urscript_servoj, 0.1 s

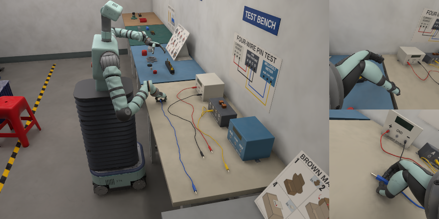R joints 10 42 -34 133 40 -85 89, 367 -139 818, -2 32 -95, 100 -3 -3, 4, tips 15 26 91, 15 48 92, 6 36 62. L joints -3 89 8 132 90 -33 80, 421 248 1054, 12 -78 -61, -99 -15 0, 81, tips 13 10 103, 18 -89 104, 3 -90 105. Torso joints 251. Base. Camera 109 -1675 1709, 15 84 -52, 98 -19 -1
servoj([0.1818, 0.7308, -0.5994, 2.3131, 0.7048, -1.4891, 1.5493]) # right
rq_move(243) # right
set_thumb([0.015, 0.026, 0.091]) # right
set_index([0.015, 0.048, 0.092]) # right
set_middle([0.006, 0.036, 0.062]) # right
servoj([-0.0590, 1.5459, 0.1351, 2.3042, 1.5697, -0.5820, 1.4046]) # left
rq_move(0) # left
set_thumb([0.013, 0.010, 0.103]) # left
set_index([0.018, -0.089, 0.104]) # left
set_middle([0.003, -0.090, 0.105]) # left
set_torso([0.251])
set_base([0.000, 0.000, 0.0000])

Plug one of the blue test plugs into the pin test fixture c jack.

servoj([0.1810, 0.7310, -0.6003, 2.3101, 0.7028, -1.4854, 1.5474]) # right
rq_move(253) # right
set_thumb([0.016, 0.035, 0.086]) # right
set_index([0.017, 0.039, 0.086]) # right
set_middle([0.006, 0.036, 0.059]) # right
servoj([-0.0590, 1.5462, 0.1357, 2.3046, 1.5696, -0.5822, 1.4054]) # left
set_middle([0.003, -0.089, 0.105]) # left
set_base([0.000, 0.000, -0.0001])
